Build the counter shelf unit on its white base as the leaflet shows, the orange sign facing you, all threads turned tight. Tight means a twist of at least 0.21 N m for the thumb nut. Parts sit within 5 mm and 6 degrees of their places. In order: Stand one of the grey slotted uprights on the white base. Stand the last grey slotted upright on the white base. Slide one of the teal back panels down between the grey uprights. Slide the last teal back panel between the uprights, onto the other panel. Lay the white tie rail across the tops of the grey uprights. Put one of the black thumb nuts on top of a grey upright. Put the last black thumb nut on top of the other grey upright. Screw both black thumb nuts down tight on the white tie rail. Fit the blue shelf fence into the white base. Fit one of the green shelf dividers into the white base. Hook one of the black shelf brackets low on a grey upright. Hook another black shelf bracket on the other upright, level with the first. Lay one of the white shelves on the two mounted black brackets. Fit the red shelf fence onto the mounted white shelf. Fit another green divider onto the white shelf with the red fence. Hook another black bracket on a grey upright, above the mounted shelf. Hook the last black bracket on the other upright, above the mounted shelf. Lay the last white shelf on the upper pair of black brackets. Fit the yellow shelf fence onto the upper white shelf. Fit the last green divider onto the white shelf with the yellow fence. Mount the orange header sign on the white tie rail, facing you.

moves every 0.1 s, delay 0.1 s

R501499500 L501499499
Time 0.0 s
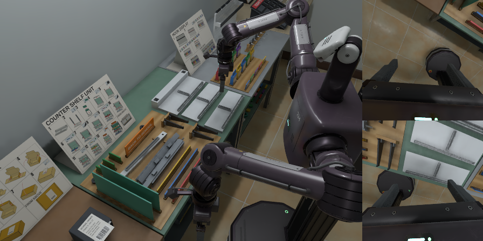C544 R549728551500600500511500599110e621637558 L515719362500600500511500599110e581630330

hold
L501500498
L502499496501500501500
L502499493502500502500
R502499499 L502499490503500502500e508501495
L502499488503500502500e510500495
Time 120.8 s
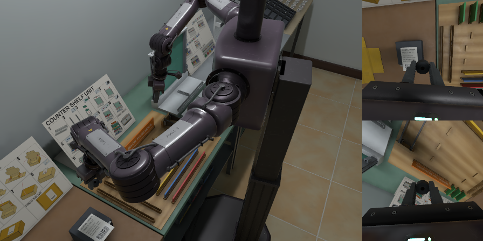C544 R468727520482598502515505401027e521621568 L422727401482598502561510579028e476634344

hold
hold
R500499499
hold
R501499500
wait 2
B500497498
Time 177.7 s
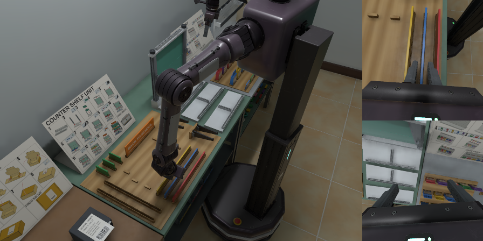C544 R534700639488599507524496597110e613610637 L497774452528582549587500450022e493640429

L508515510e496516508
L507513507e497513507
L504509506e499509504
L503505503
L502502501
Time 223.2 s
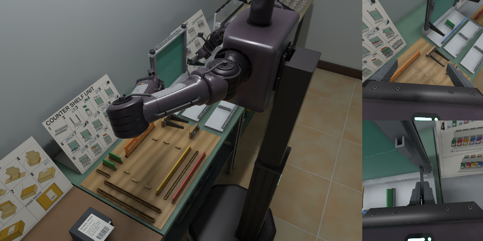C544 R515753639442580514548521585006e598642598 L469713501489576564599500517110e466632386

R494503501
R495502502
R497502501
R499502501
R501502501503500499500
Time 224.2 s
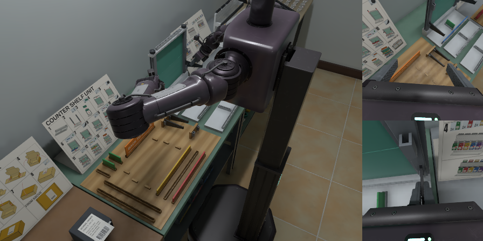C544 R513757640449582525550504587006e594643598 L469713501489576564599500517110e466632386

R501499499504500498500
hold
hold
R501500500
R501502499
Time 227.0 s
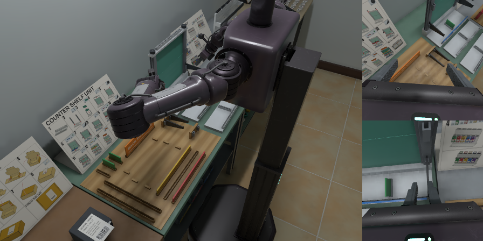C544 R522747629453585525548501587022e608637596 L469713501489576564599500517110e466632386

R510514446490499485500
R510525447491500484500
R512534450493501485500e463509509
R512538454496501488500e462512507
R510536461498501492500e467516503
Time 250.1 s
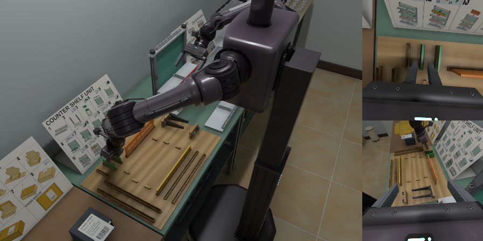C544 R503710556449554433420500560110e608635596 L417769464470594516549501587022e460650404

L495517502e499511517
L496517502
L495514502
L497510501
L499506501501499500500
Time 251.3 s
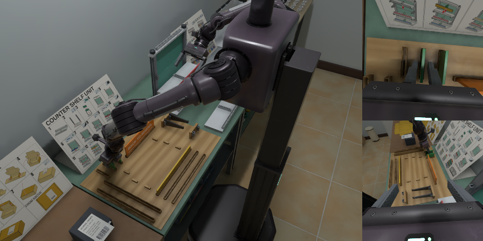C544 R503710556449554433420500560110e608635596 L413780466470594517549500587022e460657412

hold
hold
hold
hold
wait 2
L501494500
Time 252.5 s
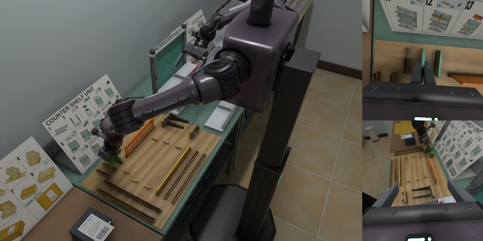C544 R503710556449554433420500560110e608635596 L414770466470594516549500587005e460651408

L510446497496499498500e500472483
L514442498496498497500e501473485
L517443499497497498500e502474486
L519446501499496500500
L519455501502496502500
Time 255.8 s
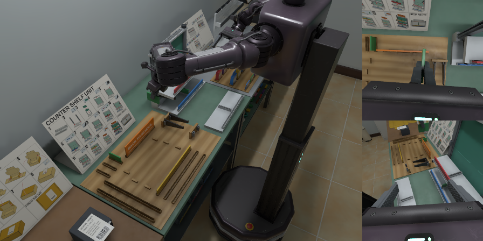C544 R555710605441554440429500570110e660635629 L468725526471594518554500584005e493631441

B487441480
B488444481
B488448482
B489453483
B491459486
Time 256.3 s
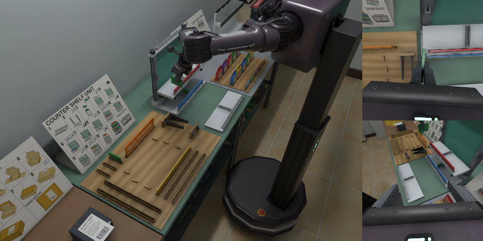C544 R590710631436554445435500576110e701635648 L497725560472594520561501580005e517631476

B493465488
B494472490
B496480493
B497488496
L499500497
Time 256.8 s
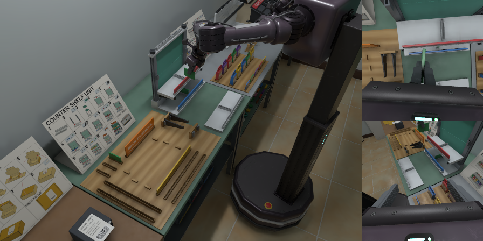C544 R605710641434554447437500578110e715635654 L509725572473594521563501578005e526631487

hold
hold
hold
hold
hold
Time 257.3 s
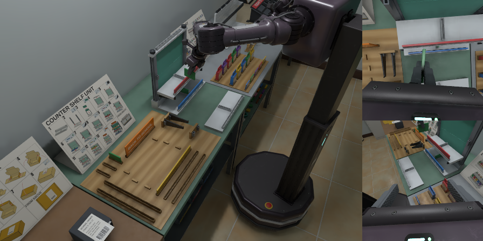C544 R604710640434554447437500578110e716635654 L509725572473594521563500578005e526631488

hold
hold
hold
L498498504
L496496512
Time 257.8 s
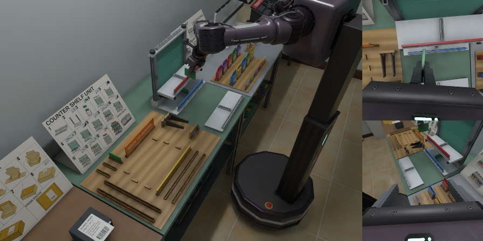C544 R605710641434554447438500578110e716635654 L509725572473594521563501577005e527631488

L492494524
L489495534500499500500
L484500542500495500500
L480507545500492501500e497504555
L481516540501491501500e502510551
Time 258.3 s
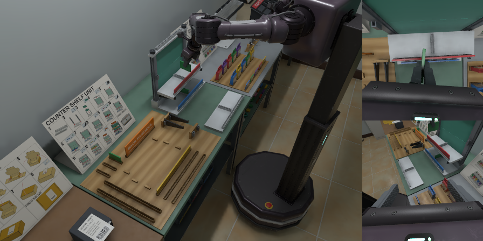C544 R605710641434554447438500578110e716635654 L502724590472594520559500581005e524631504

L485525531501491501500e505515544
L491533520501493501500e506519533
L495534512501496501500e507520525
L498527505e506517517
L499517502e504509509
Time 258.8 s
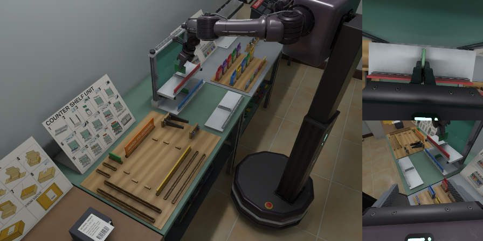C544 R605710641434554447438500578110e716634654 L496741604469594517549500587005e526641526

L500509499
hold
L500499498
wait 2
L500501498501500501500
L499504498
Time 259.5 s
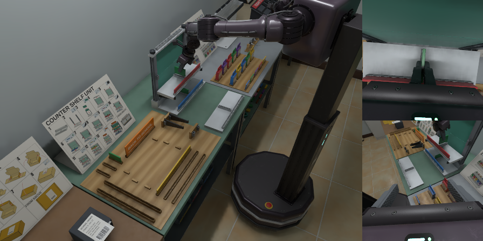C544 R605710641434554447438500578110e716635654 L496743604469594517549500587005e527642527

L500505498
L500505499
L500505499
L501505499
L501505498
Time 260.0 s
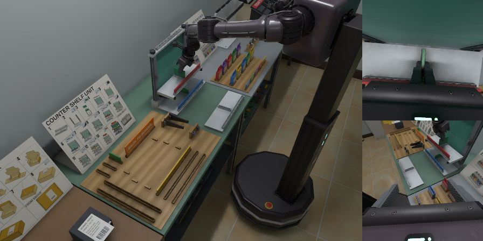C544 R605710641434554447438500578110e716635654 L495746604468593518549500587005e527644528

L500505498
L500505498
L500504499
L499503499
hold
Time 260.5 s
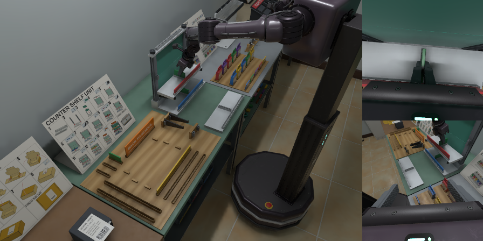C544 R605710641434554447437500578110e716635654 L495749604468593518549500587005e528645528

L499500499
hold
hold
L499500499500500501517
hold
hold
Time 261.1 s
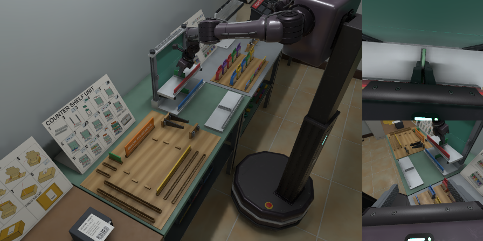C544 R605710641434554447437500578110e716635654 L495749604468593517549500587005e528645529

L499500499501500500500
hold
hold
L502497498
L503491497
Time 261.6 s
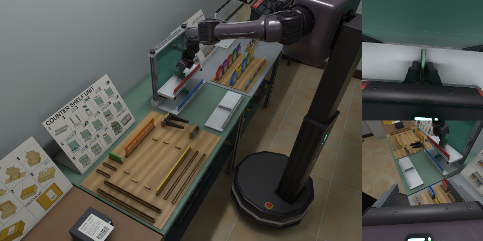C544 R605710641434554447437500578110e716635654 L495750605468593518549500587022e528646528

L505485496
L507479495
L509476491
L509478485501500501500e495487484
L507484475503500501500e494487472
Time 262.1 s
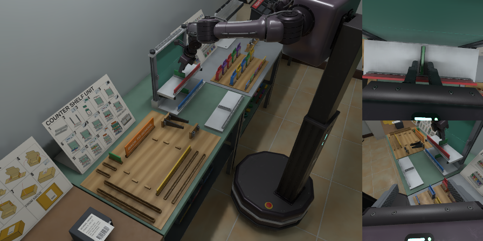C544 R605710641434554447437500578110e716635654 L498741602468593518549500587022e526641523

L506491461504501502500
L505498449506501504500
L502505441508501505500
L499511437508501506500
L496518437506500507500
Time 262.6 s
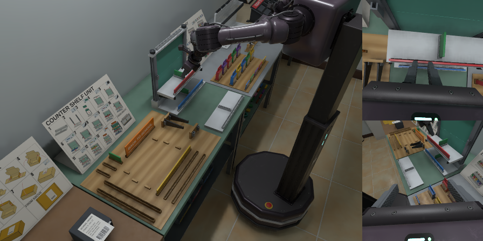C544 R605710641434554447437500578110e716635654 L501738577462588529551494586022e527638487

L493523440505499507500
L490528442503499506500
L487531444500499506500
L486534447499499505500
L487534451498499504500
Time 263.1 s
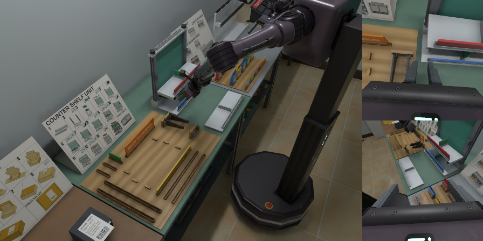C544 R605710641434554447438500578110e716635654 L496753544451581532550496587022e536640469

L489530459
L492523470499500501500
L496515479e502507499
L498508489e503506497
L500503494e501502499
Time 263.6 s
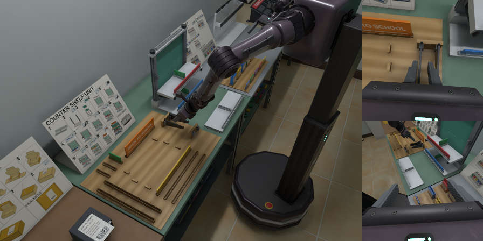C544 R605710641434554447437500578110e716635654 L491766528449581530550500587022e537644468

hold
hold
hold
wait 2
L501500501
L501500502
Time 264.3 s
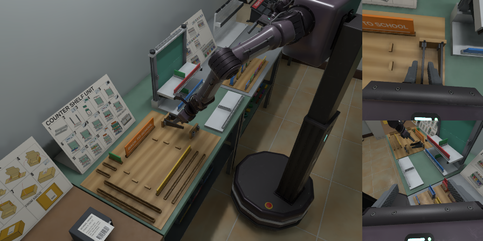C544 R605710641434554447437500578110e716635654 L491767526449581529549500587022e537644468

hold
hold
L498503501500499500500
L495508503
L492512505
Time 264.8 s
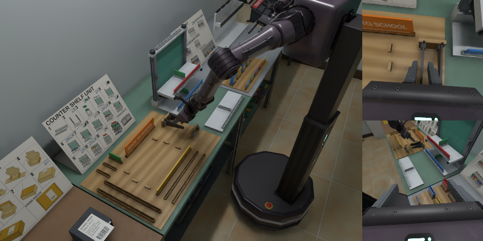C544 R605710641434554447437500578110e716635654 L490768527448581529549500587022e536645469

L490515506
L491515506500500501500
L492513504
L494508503
L498504502
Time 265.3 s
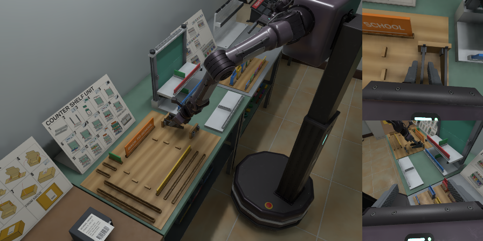C544 R605710641434554447438500578110e716635654 L485776530448580529549500587022e534651477

L500502500
hold
hold
L501499500500500500478
hold
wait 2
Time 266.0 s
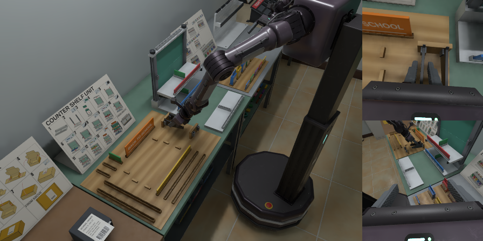C544 R605710641434554447438500578110e716635654 L484777531448580529549500587022e534653478

hold
hold
hold
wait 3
L500493500
L500486500
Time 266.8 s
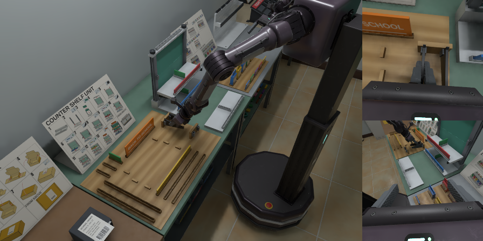C544 R605710641434554447437500578110e716635654 L484777531448580529549500587006e534653478

L500478500
L500471501
L500463505500501500500
L501458511499502500500
L500452521497503500500
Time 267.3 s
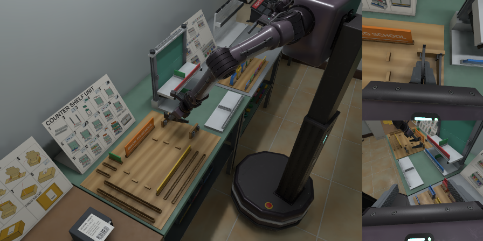C544 R605710641434554447437500578110e716635654 L484764532448580529549500587006e536645470

L498447530496504499500e501483494
L496447536495504500500e495487506
L495449540494504501500
L494454543493503503500
L492460544492500504500
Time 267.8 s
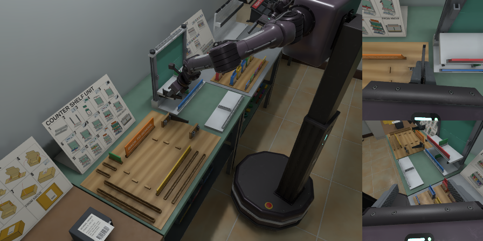C544 R605710641434554447437500578110e716635654 L482735550450583525556508583006e534636471

L490470541493497505500
L489481534495496506500
L491491524497496504500
L494496515
L498499505500499501500
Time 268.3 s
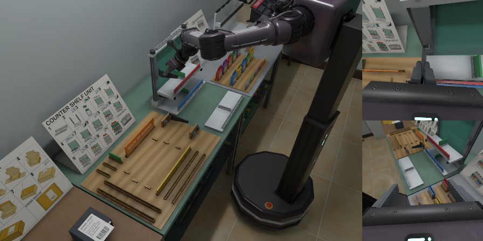C544 R605710641434554447437501578110e716635654 L476724568443581515551520584006e527637487

hold
L501499499
hold
hold
L499501500
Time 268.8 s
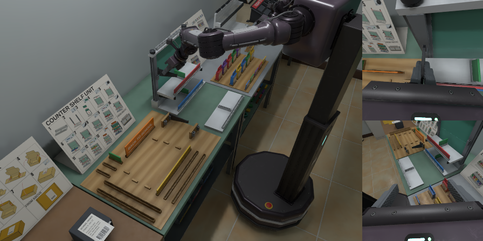C544 R605710641434554447438500578110e716635654 L476723569442580515550521584006e526637490

L498503501
L497504501
L496505502
L496504502
L497502502
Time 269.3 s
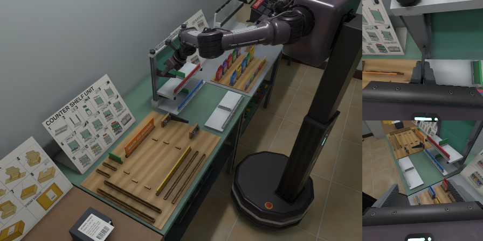C544 R605710641434554447438500578110e716635654 L473726571442580514550521584006e526638492

L500502502502501498500
L501504503504501497500
L500505501507500495500
L499503500510500494500
L499502499510500493500e503499489
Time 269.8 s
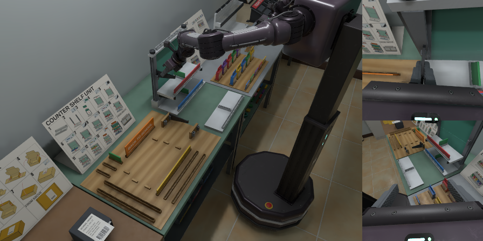C544 R605710641434554447437500578110e716635654 L473728571446581521551512585006e527639488

L500501499508500494500
L500499500505500498500
hold
L500498500
hold
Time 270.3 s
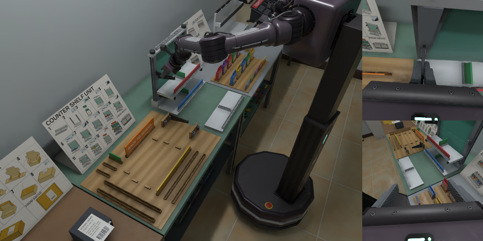C544 R605710641434554447438500578110e716635654 L473729571451582529551500586006e528639485

hold
L500500500
L500502500
L500505500
L500507499
L500506499
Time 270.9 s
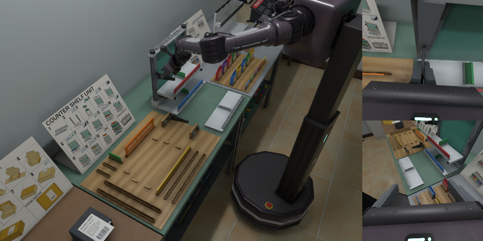C544 R605710641434554447438500578110e716635654 L473730571451582529551500586006e528639485

L500504499
L500502499
hold
L500500499
hold
L500499499500500500500
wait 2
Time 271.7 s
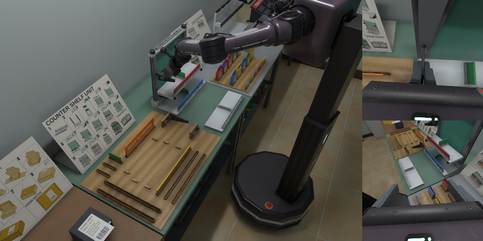C544 R605710641434554447438500578110e716635654 L473732571451582530552500586006e528640485

hold
L501499499
hold
hold
hold
L501499499500500500516
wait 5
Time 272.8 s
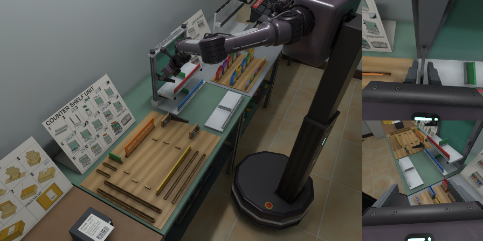C544 R605710641434554447437500578110e716635654 L473732571451582529552500586022e528640485

hold
L502497498
L504493497
L508487495
L512480492
L516475488
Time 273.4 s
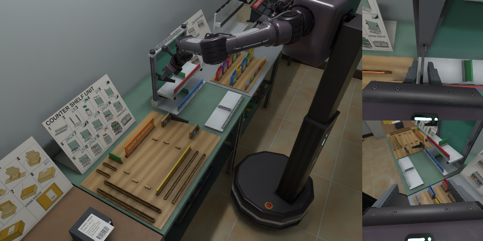C544 R605710641434554447437500578110e716635654 L476727569451582529552500586022e529638481

L520474485
L523478479
L526484472500499501500
L525494470
L521505471501499501500
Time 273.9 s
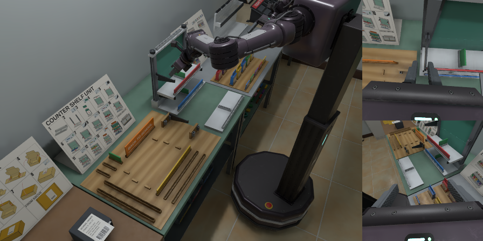C544 R605710641434554447437500578110e716635654 L488717558450581529551501586022e535635468

L517520474
L513534476
L509546478500499501500
L507555480
L506559483
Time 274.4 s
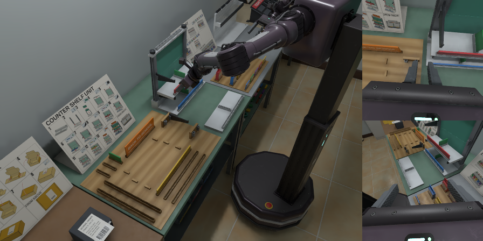C544 R605710641434554447438500578110e716635654 L495737544448581529549501587022e541636461

L505560485501500500500e486516521
L504553488e486518524
L502542491e489518522
L503532493
L502520496
